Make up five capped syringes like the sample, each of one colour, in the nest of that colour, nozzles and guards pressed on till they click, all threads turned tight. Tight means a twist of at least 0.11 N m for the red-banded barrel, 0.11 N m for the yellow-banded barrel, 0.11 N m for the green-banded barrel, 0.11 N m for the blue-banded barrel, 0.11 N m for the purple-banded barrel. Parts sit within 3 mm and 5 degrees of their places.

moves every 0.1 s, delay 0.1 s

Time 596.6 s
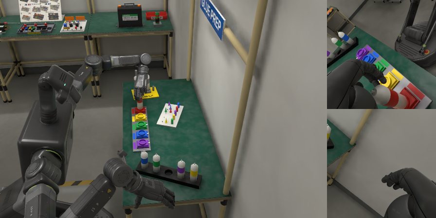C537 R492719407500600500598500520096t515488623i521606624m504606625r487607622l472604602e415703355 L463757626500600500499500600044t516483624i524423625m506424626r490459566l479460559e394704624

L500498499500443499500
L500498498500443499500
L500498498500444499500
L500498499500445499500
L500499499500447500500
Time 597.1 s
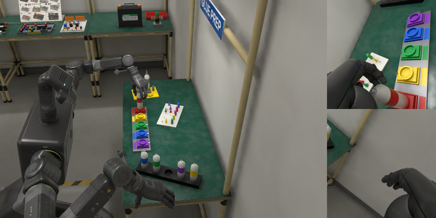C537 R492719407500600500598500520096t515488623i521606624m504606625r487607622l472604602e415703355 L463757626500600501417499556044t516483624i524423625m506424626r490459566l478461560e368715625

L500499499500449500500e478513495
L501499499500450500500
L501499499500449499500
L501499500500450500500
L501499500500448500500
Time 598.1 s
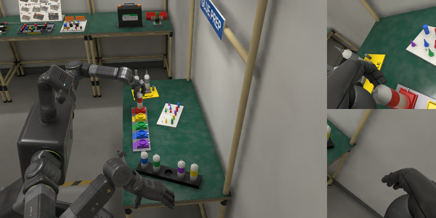C537 R492719407500600500598500520096t515488623i521606624m504606625r487607622l472604602e415703355 L464757626500600500465500406044t516483624i524423625m506424626r490459566l478461560e381709625

L499499501500443501500
L499499501500443501500e550482490
L499499500500449501500
L499498500500459501500e530490491
L499499500500476500500
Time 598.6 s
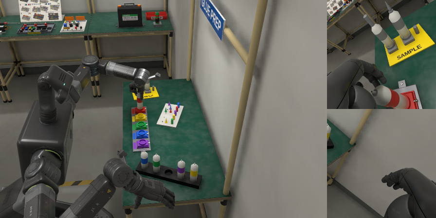C537 R492719407500600500598500520096t515488623i521606624m504606625r487607622l472604602e415703355 L464757626500600499554500416044t516483624i524423625m506424626r490459566l478461560e403702621

L499499501500489500500
hold
hold
hold
hold
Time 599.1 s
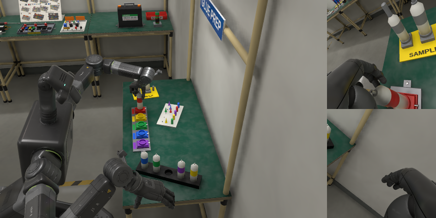C537 R492719407500600500598500520096t515488623i521606624m504606625r487607622l472604602e415703355 L464757626499600499566500425044t516483624i524423625m506424626r490459566l478461560e404701620

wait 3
Lt499495500i500505500m501505500
Lt499490500i500511500
Lt500495500i500505500m500506500
Lt500496500i500505500m500506500
Lt501494499i499504499m500504499
Lt503472491i498515496m499512495r500500498l501499498
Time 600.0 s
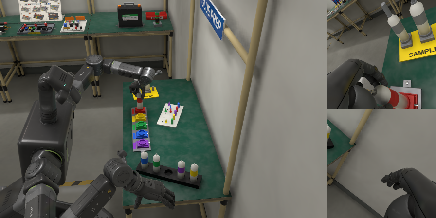C537 R492719407500600500598500520096t515488623i521606624m504606625r487607622l472604602e415703355 L464757626499600499566500425030t515476624i524432626m506431626r490459566l478461560e404701620

Lt506455478i497524491m499521489r500500497
L499499500t506452473i497526489m499524488l501500497
L499499500500507500500t506454476i496526490m499524489r500500497l501500497
L499500500500519500500t505458479i495523491m498522490r500500497
L499500500500533500500t504464485i494518494m498519493r500500497l500500498
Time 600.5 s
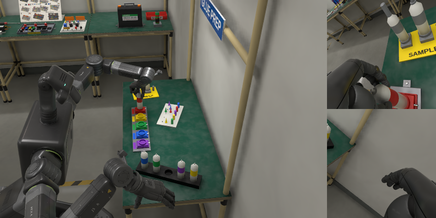C537 R492719407500600500598500520096t515488623i521606624m504606625r487607622l472604602e415703355 L464757626499600499564500423024t515472624i527435625m507431625r490460563l479461557e404701621

L498501500500545500500t503471489i496515495m500515495r500500497l500500498
L498501500500552500500t502479493i496511497m501511496l500500498e458511511
L498501500500555500500t501487497i498508498m501507498r500499497l500499498
L499501500500556500500t500491498i498506499m500505499l500499498
L499501500500555500500t500493498i499504499m500503499r500499498l500499498
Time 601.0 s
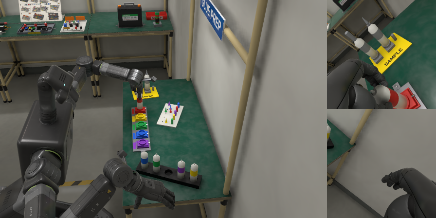C537 R492719407500600500598500520096t515488623i521606624m504606625r487607622l472604602e415703355 L464757626499600500486499401026t516474624i524434625m506432625r490459558l479460553e383708625

L499501500500555500500t499493498r500499499l500499499
L498501500500556500500t500488498i499505499m500505499r499498499e455525495
L498501500500554499500t501479494i498510497m500509497r499499500
L499501500499553499500t502468488i498516495m500514494
L499501501499551500500t502467487i497517494m500516493e486512496
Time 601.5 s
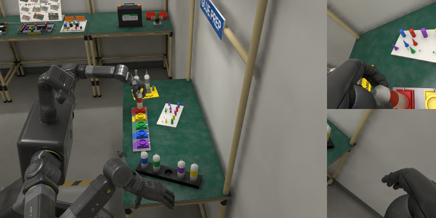C537 R492719407500600500598500520096t515488623i521606624m504606625r487607622l472604602e415703355 L463757626499600501412499452026t516474624i524434625m506432625r490458557l478459552e364718624

L499501501499550500500t502469488m500515494r500499499
L499501501500550499500t501471489i497515495m500514495
L499501501500551499500t501473491i498514496m500513496l500499499
L500501501499552500500t500478493i499511497m500510497
L500501501499554501500t499484496i499509498m500508498
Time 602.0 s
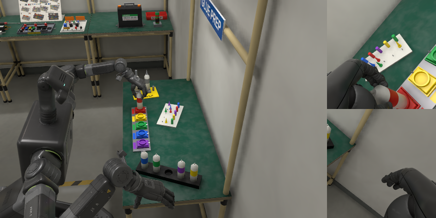C537 R492719407500600500598500520096t515488623i521606624m504606625r487607622l472604602e415703355 L463757626500600502404500527025t515473624i524434625m506432625r490457556l478458551e365718624

L500501501500555500500t499488497i499507498m500506498
L500501501500556500500t498491498i499505499m500504499
L500501501500556500500t499492498i499504499m500503499
L501501500499556501500t499488497i499506499m500505498
L501501500499555501500t500481495i498509498m500509497
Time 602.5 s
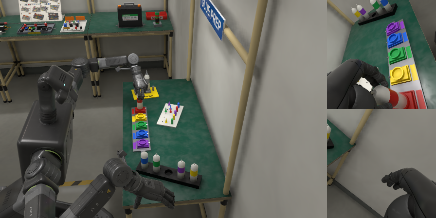C537 R492719407500600500598500520096t515488623i521606624m504606625r487607622l472604602e415703355 L463757626501600501474499596027t515474624i524434625m506431625r490457556l478458551e391706624

L501501500500555501500t501475492i498513496m500512496e554490486
L500501500500556500500t501474492m500512496
L501500500500556500500t501475492e541491484
L501500499500554501500t501476492m500511496e532487484
L500500499501543501500t500478493i498511497m500510497e522485488
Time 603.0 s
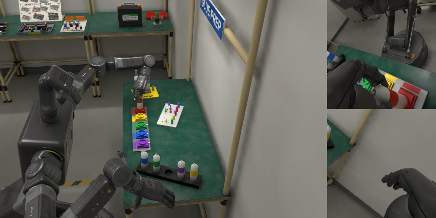C537 R492719407500600500598500520096t515488623i521606624m504606625r487607622l472604602e415703355 L463758627502600499562500579025t516474624i524435625m506432625r490457556l478458551e412701617

L500500499500529501500t498479493i498511497m500509497
L499500500500515501500t496479493
Lt495480494
Lt493480494m501507498
hold
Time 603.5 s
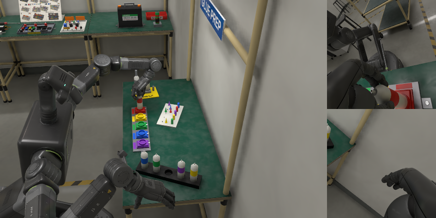C537 R492719407500600500598500520096t515488623i521606624m504606625r487607622l472604602e415703355 L463758626500600499585500552025t519474624i524434626m506433625r490457556l478458551e415699616

Lt492480494i498511497
L499500500t495489497i499506498m500504498e501495498
L499499500t500499500i500501500m500501500
Lt500501500i500499500m500499500
L499498500t500501500i500498500m500498500
Lt499501500i500498500m500498500
